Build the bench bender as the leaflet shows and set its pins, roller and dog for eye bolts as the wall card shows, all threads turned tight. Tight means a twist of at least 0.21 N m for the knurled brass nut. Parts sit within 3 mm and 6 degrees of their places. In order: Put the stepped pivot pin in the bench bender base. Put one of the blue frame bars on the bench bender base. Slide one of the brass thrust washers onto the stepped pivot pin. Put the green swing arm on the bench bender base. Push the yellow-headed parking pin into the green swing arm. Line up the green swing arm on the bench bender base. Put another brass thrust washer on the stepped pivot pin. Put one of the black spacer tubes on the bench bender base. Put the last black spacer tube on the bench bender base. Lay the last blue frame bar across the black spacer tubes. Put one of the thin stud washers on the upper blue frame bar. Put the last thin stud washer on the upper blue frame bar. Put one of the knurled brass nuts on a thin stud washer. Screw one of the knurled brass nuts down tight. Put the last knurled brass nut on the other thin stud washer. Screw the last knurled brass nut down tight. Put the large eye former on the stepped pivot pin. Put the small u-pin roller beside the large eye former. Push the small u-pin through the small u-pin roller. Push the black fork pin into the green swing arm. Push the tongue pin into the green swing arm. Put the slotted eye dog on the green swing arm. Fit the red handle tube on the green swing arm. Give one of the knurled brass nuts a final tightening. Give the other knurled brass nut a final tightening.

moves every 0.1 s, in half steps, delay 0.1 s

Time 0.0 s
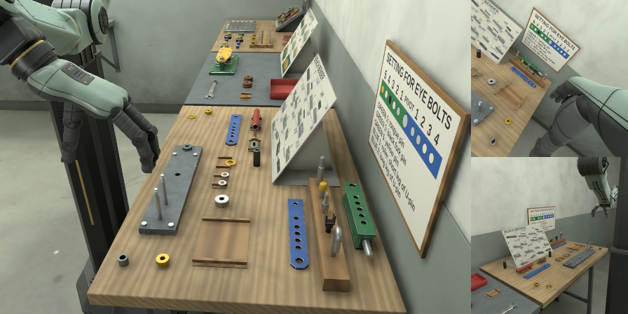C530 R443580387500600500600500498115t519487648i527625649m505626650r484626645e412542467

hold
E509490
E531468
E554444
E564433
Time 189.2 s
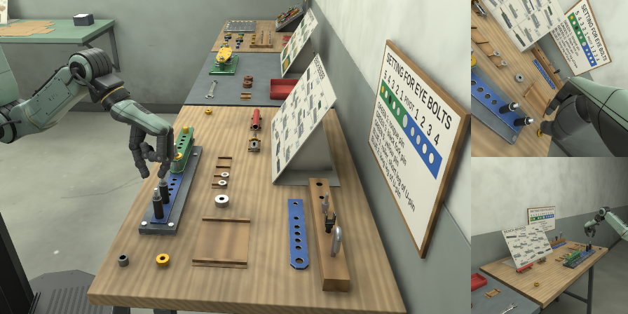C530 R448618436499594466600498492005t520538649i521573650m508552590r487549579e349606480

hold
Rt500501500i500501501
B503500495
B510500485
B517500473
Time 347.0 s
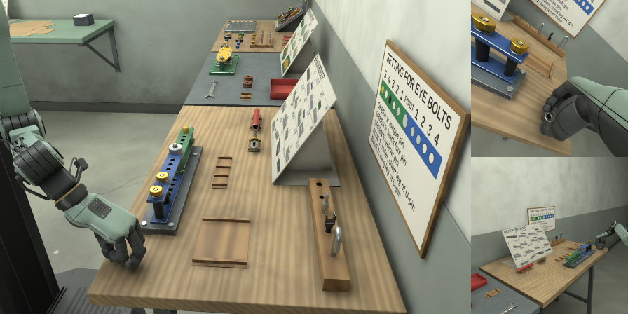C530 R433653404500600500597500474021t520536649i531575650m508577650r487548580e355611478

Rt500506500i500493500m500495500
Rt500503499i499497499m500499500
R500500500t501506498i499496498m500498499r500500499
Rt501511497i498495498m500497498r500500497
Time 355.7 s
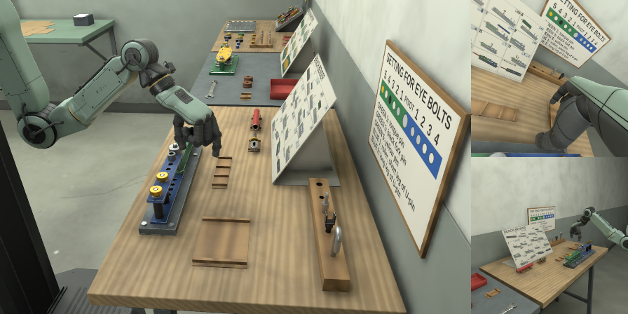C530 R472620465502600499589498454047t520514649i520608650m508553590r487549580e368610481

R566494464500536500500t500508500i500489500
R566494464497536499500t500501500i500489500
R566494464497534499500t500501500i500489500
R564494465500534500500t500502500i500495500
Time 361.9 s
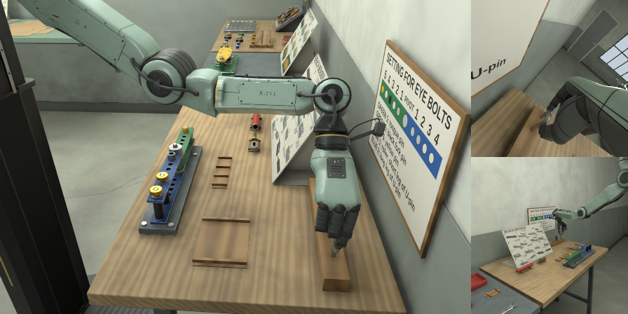C530 R544630396500600502492502400018t520530649i520582650m508553590r487548580e460567450

Rt501507498i501492498m500500497r500500497
Rt501513497i502487497m500499496r500500496
Rt501514497i502487497
Rt501514497m500500496r500500496
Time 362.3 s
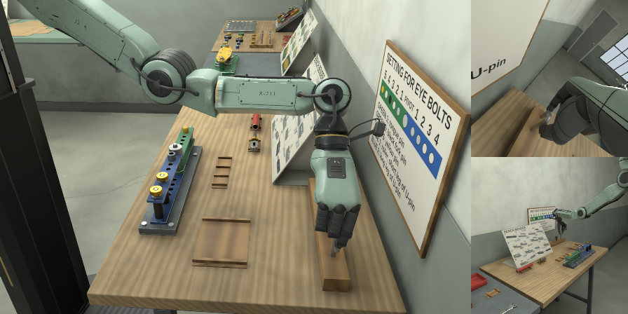C530 R545630396500600502492502400017t520530648i521580650m508552587r487548577e460567450

Ri501487497m500500496
Rm500500496r500500497
Rm500500496r500501497
R500496500
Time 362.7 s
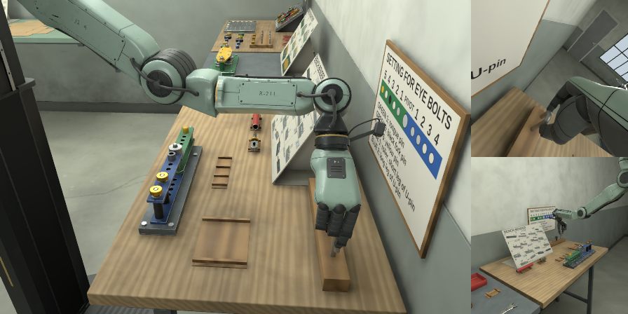C530 R544630396500600502492502400016t520531648i520580650m508552583r487548574e460567450

R500486500m500500496r500501497
R500474500
R500474500m500501497r500501497
R498478501
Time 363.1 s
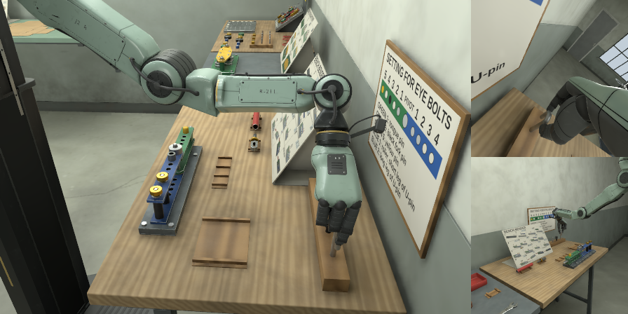C530 R545626396500600502492502400016t520530648i520580650m508552578r487550570e460568450

R500486500
Rm500501499r500501499
hold
hold
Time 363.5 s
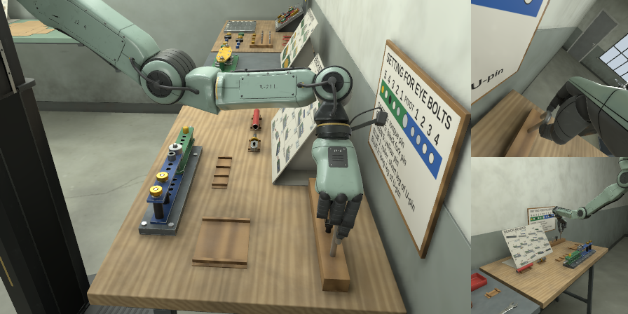C530 R545624396500600502492502400017t520530648i520580650m508554576r487551568e460568450

hold
R495484498500498500500
R490470494500494500500
R477474483500486500500
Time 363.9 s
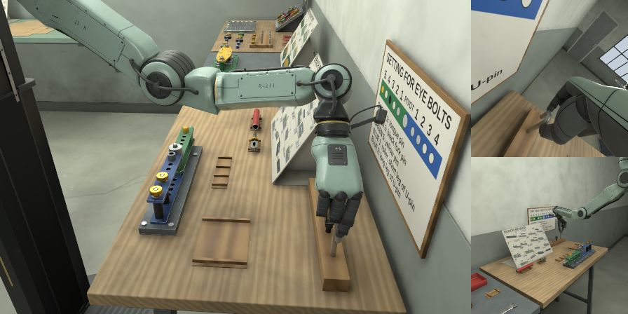C530 R544621395500600502494502400017t520530648i520580650m508554576r487551568e459569449

R460482471500476500500
R448486462502468499500
R443484455502464499500
R439484453500464500500
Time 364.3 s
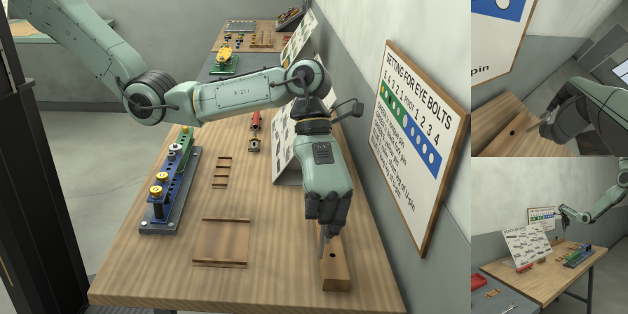C530 R535618389500600502513502401017t520530648i520580650m508554576r487551568e450579447

R440482455500464500500
R441482456500464500500
R440484455500462500500
R442484454500462500500
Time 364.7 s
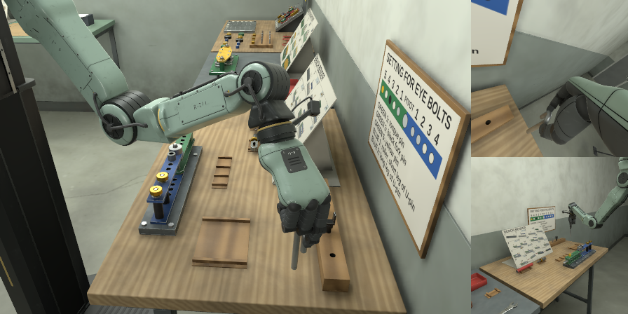C530 R521614379500600502541502409017t520530648i520580650m508554576r487551568e437588442

R442482454500464500500
R440484455500464500500
R440484455500462500500
R441484456500462500500
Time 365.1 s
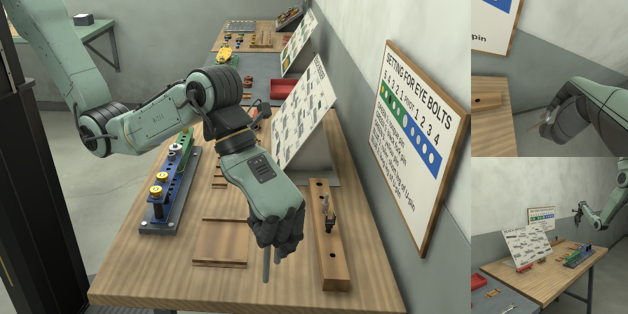C530 R506610367499600502568502427017t520530648i520580650m508554576r487551568e425592434

R442482454500464500500
R442482454503464501500
R440482455503464501500
R440484455500462500500
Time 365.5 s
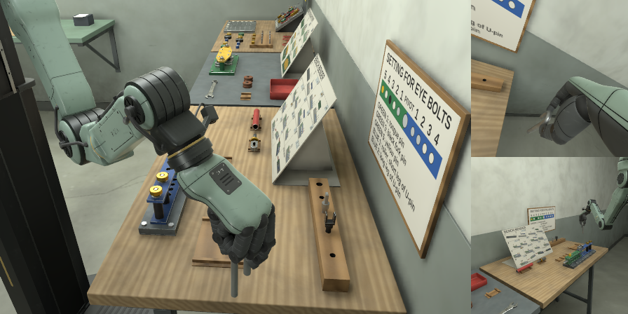C530 R493607357499600502586502449017t520530648i520580650m508554576r487551568e418591425

R441482456500462500500
R441482456500464500500
R440482455500464500500
R442482454500464500500
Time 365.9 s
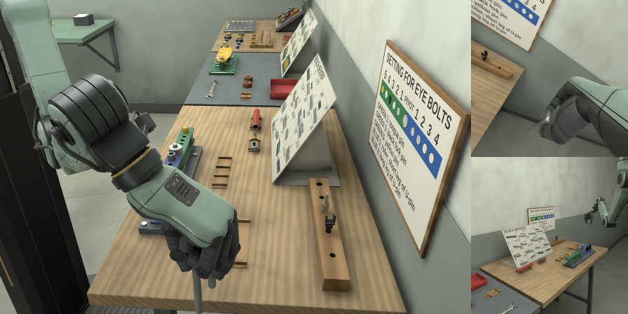C530 R480603347499600501597501477017t520530648i520580650m508554576r487551568e412586414

R442482454502464499500
R440484455503462501500
R440482455501462502500
R443482455500464500500
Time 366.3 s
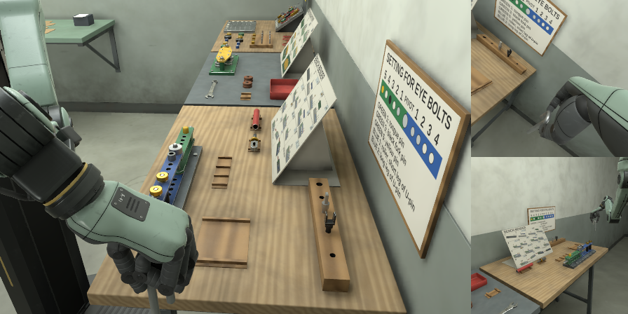C530 R466599337498600501600501506017t520530648i520580650m508554576r487551568e408577402

R445484459500466500500
R452484464500470500500
R462486470500476500500
R474490480498484501500
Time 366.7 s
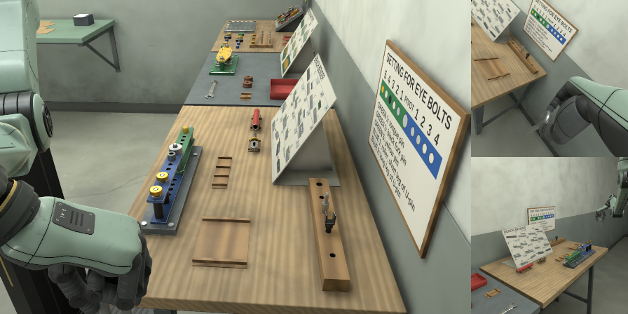C530 R455596328499600501596501529017t520530648i520580650m508554576r487551568e404566392

R485494488498490501500
R491496496
R497498499501498502500
hold
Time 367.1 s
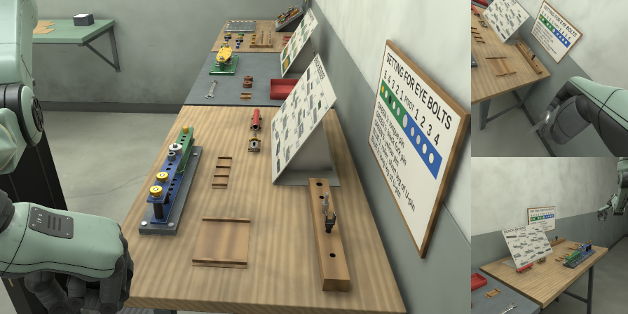C530 R453596327499600500594501534017t520530648i520580650m508554576r487551568e404564390

hold
hold
B498500503
B495500508
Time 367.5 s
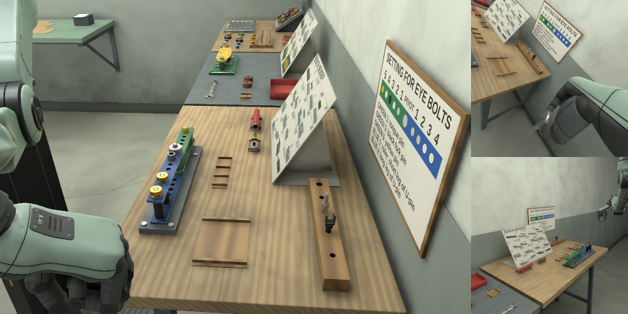C530 R453596327498600501594501534017t520530648i520580650m508554576r487551568e404563390

B492500515
B488500521
B484500527
R499498503 B481499533
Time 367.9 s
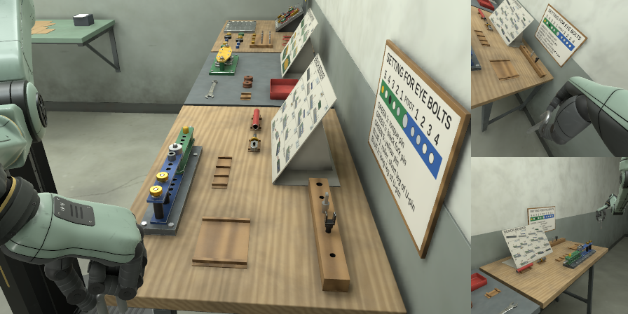C530 R458596334498600501592501540017t520530648i520580650m508554576r487551568e404563394

B479499538
R501498502t503514497 B476499542
R501498502 B472499547
B470499552
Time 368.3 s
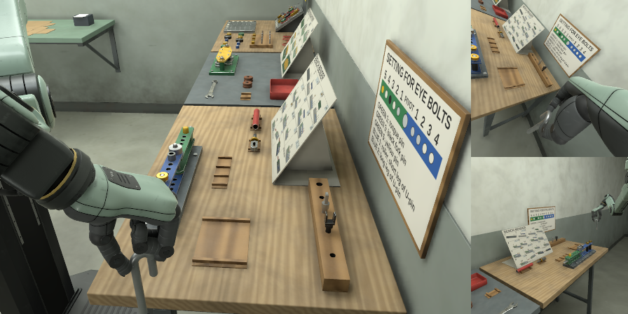C530 R465596348498600500587502550017t520531648i520580650m508554576r487551568e405563400

B468498556
B466498559
B464498560
R500498500t500514497 B463498563
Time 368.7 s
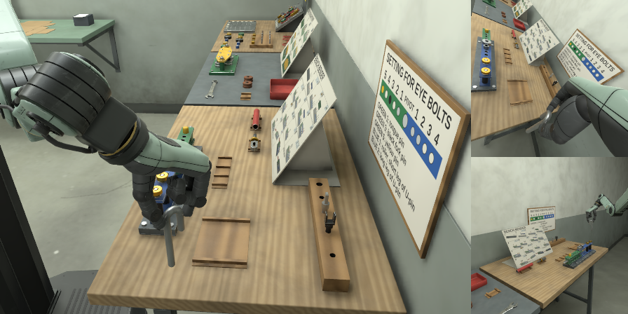C530 R471596372498600500576502565017t521531649i520580650m508554576r487551568e404563412

B462498565
B461497567
B461497568
B462497566
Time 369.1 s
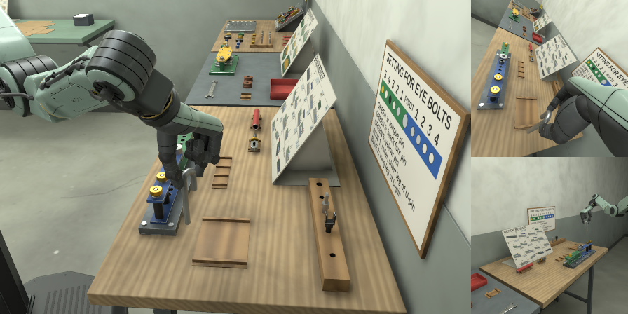C530 R474596405498600500559502581017t520531649i520580650m508554576r487551568e398563429

B462497564
B462497564
B463498562
B465498559
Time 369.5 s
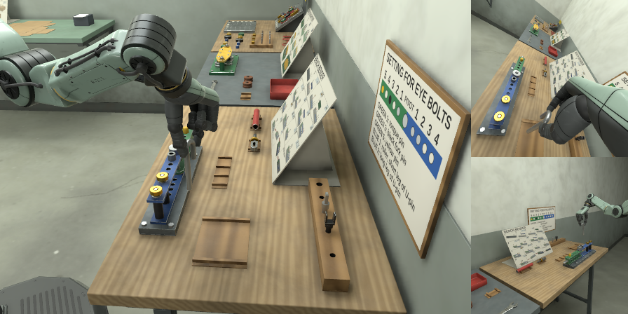C530 R471596429498600499544502590017t520531649i520580650m508554576r487551568e393563438

B467498557
B469498554
B471498550
B473498546
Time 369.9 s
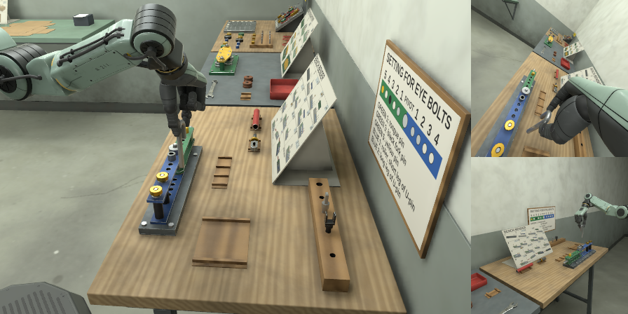C530 R462596455498600499525502597017t520531649i520580650m508554576r487551568e382563450

B477498540
R499500497 B480499534
R501500498 B482499529
B485499525
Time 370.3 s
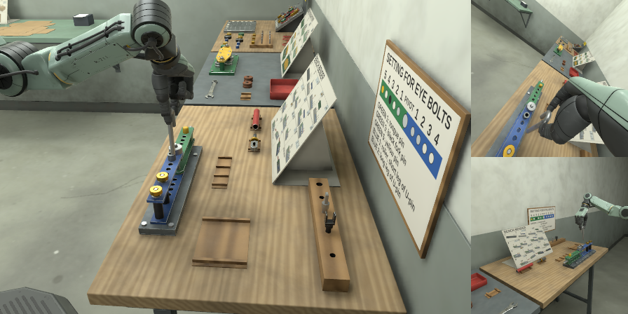C530 R455596468499600499514502599017t520531649i520580650m508554576r487551568e376563454

B489499520
R500498500 B493499514
R501500498 B497499508
hold
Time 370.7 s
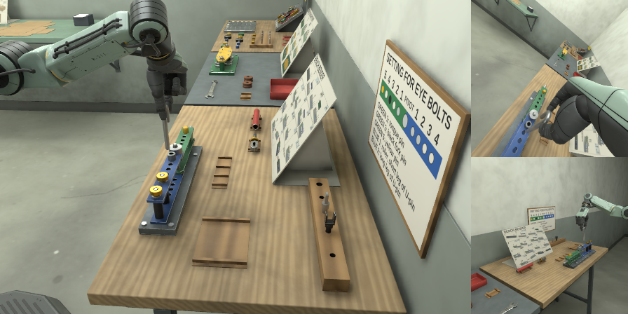C530 R452595472499600499510502599017t520531649i520580650m508554576r487551568e374563455

hold
hold
hold
hold
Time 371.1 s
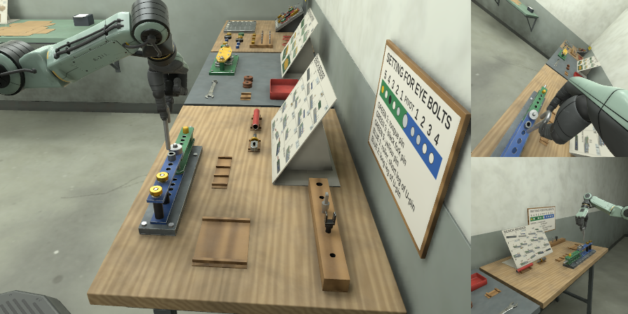C530 R452596473499600499510501599017t520531649i520580650m508554576r487551568e374563456

hold
hold
hold
R499514502 B500500500
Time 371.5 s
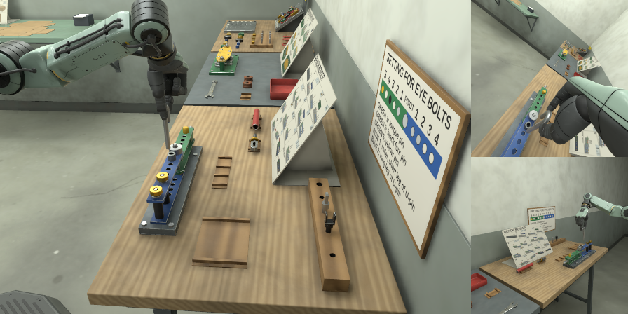C530 R452596473499600499510501599017t520531649i520580650m508554576r487551568e374563456

R496530502
R496538502
R498536503
R499526502
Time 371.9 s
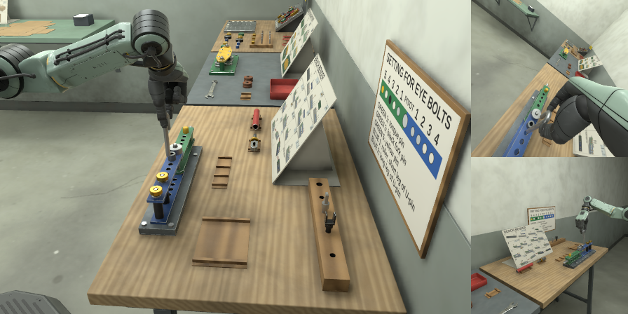C530 R452602473498600499510501599017t520531649i520580650m508554576r487551568e373565456

R499516502
R499508502
Rt500513497i502486496
R498498499
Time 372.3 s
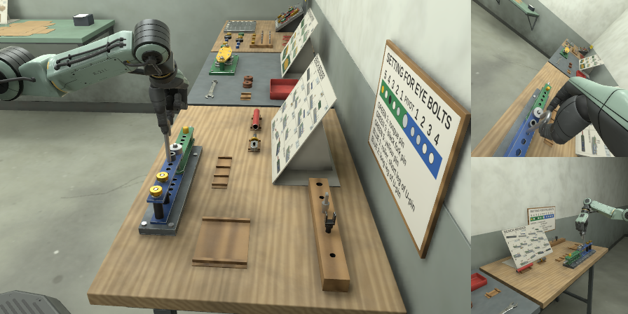C530 R452606474498600499510501599017t520531649i520580650m508554576r487551568e372567456

R498498499500498500500
hold
hold
hold
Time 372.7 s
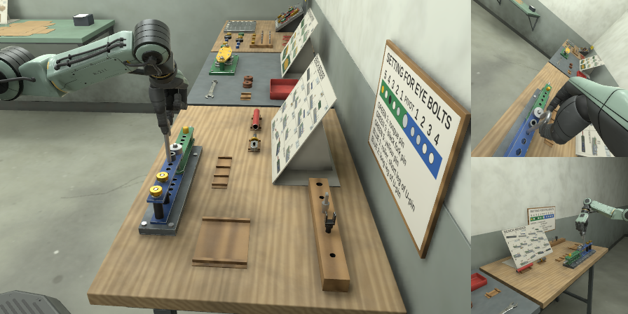C530 R452606474499600499509501600017t520531649i520579650m508554576r487551568e372567456

R502502501
R504508501500498500500
R503510500
R500508500
R500508500
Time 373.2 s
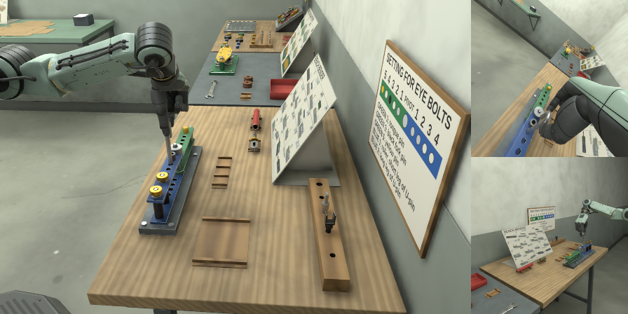C530 R452608474498600499508501600017t520531649i520579650m508554576r487551568e372566456

R500506500
R500506500
R500506500
hold
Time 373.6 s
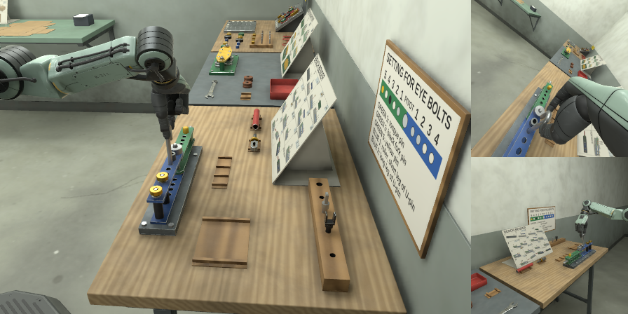C530 R452610474498600499508501600017t520531649i520579650m508554576r487551568e372566456

hold
R497498500
hold
hold
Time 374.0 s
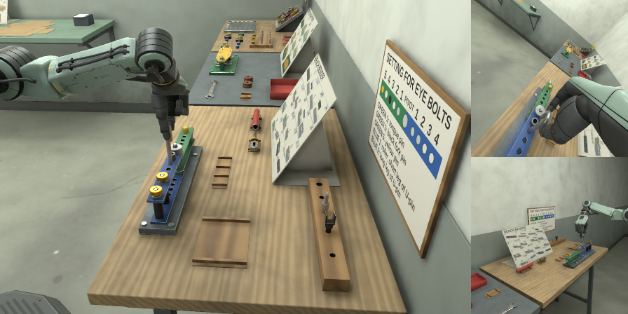C530 R452610474498600499508501600017t520531649i520579650m508554576r487551568e372567456

hold
R500512500
R500524500498500499500
R500530500
R500528500
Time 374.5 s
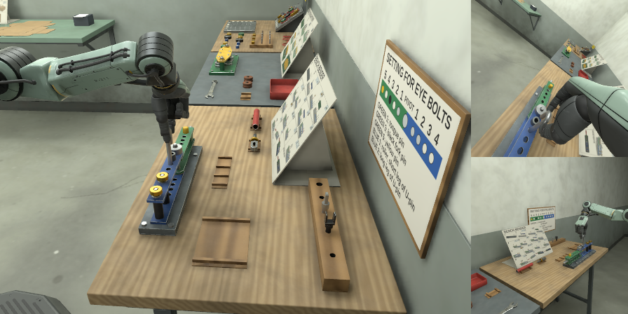C530 R452614474499600498508502600017t520531649i520579650m508554576r487551568e371568457

R500522500
R500514500
R500506500
hold
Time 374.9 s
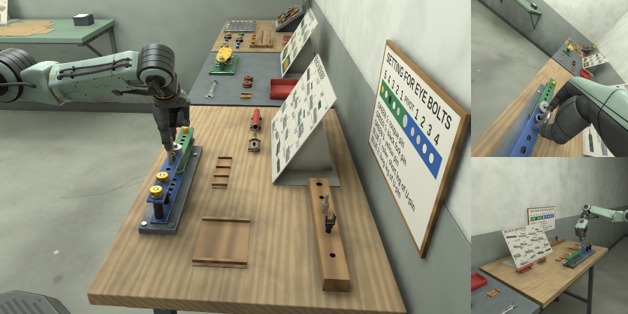C530 R452618474499600498508502600017t520531649i520579650m508554576r487551568e371568457

hold
hold
R498502499
R498506499
R499508502
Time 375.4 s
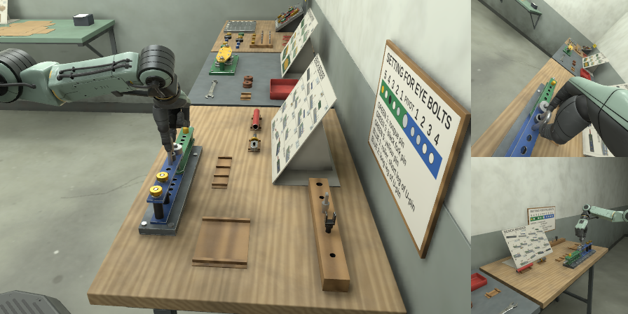C530 R452619474499600498508502600017t520531649i520579650m508554576r487551568e371568457

R499508502
R500510500
R500510500
R500508500
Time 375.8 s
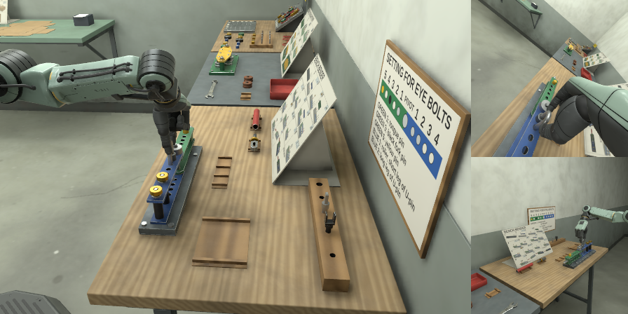C530 R452621474499600498508502600017t520531649i520579650m508554576r487551568e371569457

R500508500
R500508500
R499508502
R499508502
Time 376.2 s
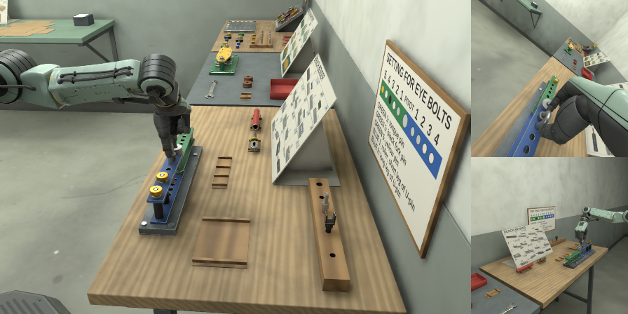C530 R452623474499600498508502600017t520531649i520579650m508554576r487551568e371569457

R500508500
R500508500
R500506500
hold
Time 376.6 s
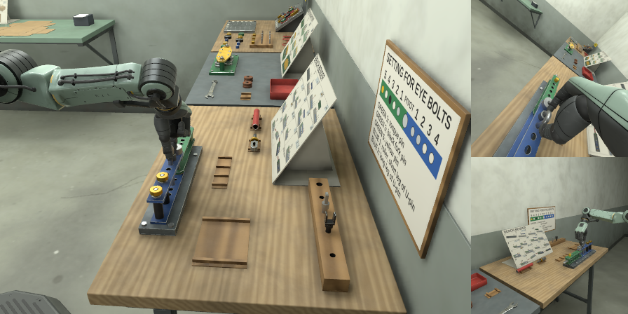C530 R452625474499600498508502600017t520531649i520579650m508554576r487551568e371569457

R498500499
hold
hold
Rt501512497i502489497
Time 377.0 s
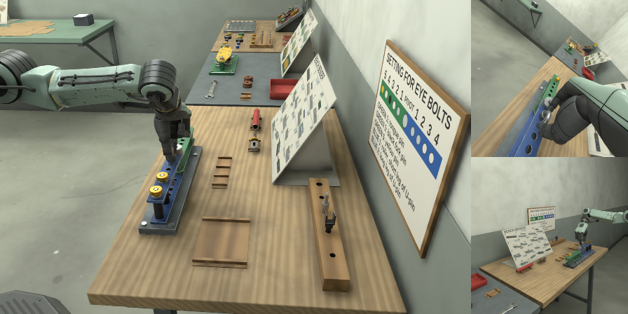C530 R452626474499600498508502600017t520530649i520579650m508554576r487551568e371569457

Rt501505499i501495499
Rt500499500i500501500
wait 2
Rt500499500i500501500
Rt500498500i500502500
Rt500494500i499506500m500499503r500499502
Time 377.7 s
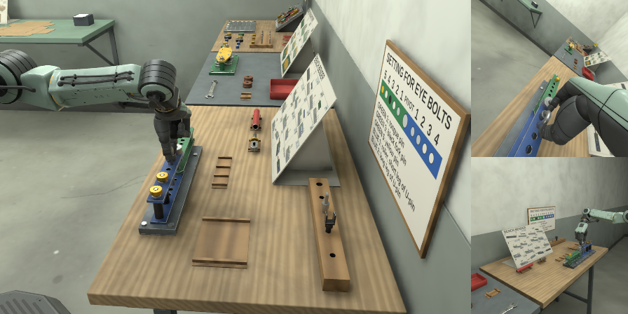C530 R452626474499600498508502600021t520528649i520582650m508554576r487551568e371569457

Rt500496500i499506500m500499507r500499506
Rr500497508
Rm500500507r500498508
Rm500500507r500499506
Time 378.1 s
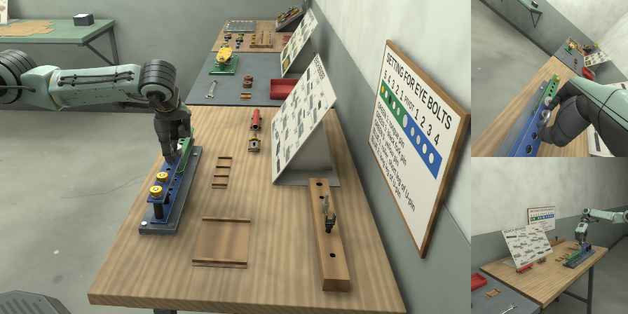C530 R452626473499600498508502600027t520524649i519587650m508553583r487548576e371569457

hold
Rm500500504r500500502
Ri500502500
hold
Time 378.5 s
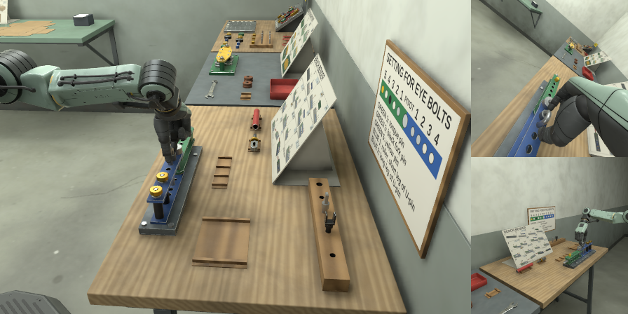C530 R452626473499600498508502600027t520524649i520587650m508553589r487548579e371569457

R499482502
R499460502t500501500i500501500
R500446500t500505500i500496500
R500444500
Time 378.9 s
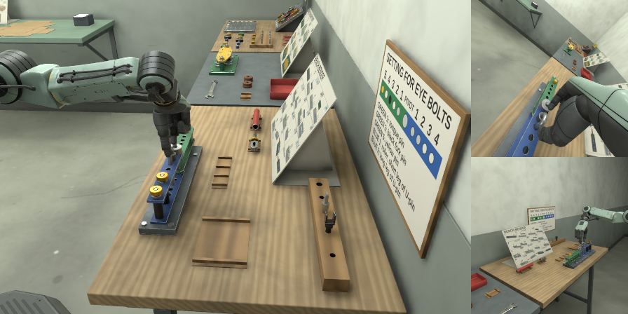C530 R452618474499600498508502600026t520525649i520588650m508553589r487548579e371569457

R500456500t500504500i500496500
R500470500
R500486500t500499500i500499500
R500494500t500501500i500498500
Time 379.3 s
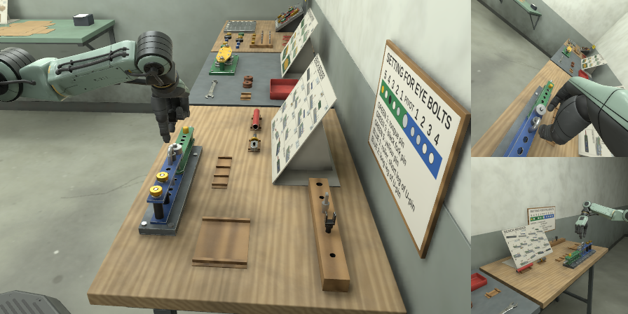C530 R452611474499600498508502600021t520529649i520584650m508553589r487548579e371567457

Rt500506499i501493499m500500498r500500499
R500500500t499500500i499500500m499500500r500500501
Rt499500500i500501500
Rr500500501 B501500497
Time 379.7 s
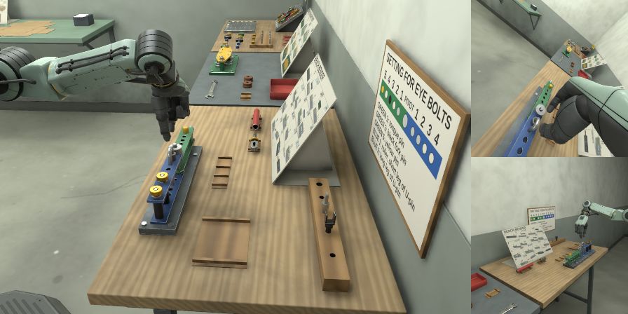C530 R452611474499600498508502600017t520531648i520581650m508553589r487548579e372567457

Rt500499500 B504500491
B509500484
B513500477
R503502500 B516500471
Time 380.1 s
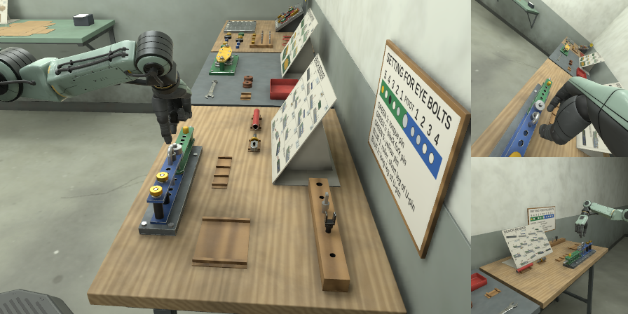C530 R455611468499600498513502599019t519530649i520583650m508553589r487548580e374567455

B518499465
B522499458
B525499454
R500500500 B527499450
